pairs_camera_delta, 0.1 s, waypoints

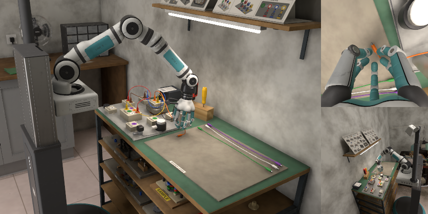R 113 99 1726, -16 95 26, 69 -8 72, 28, tips 0 -22 146, 21 -7 147, 13 18 147, -13 17 147, -21 -6 147. Base. Camera 817, 2 -92 -38

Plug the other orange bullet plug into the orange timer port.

position x=+0 y=+14 z=+6 rotation rx=-0.1 ry=+5.9 rz=+2.2 grip=+1 thumb thumb_x=+0 thumb_y=-1 thumb_z=+1 index index_x=+1 index_y=+0 index_z=+0 middle middle_x=+0 middle_y=+0 middle_z=+0 ring ring_x=+0 ring_y=+0 ring_z=+0 little little_x=+0 little_y=-1 little_z=+0 | base forward=+0 left=+0 turn_left=+0.0
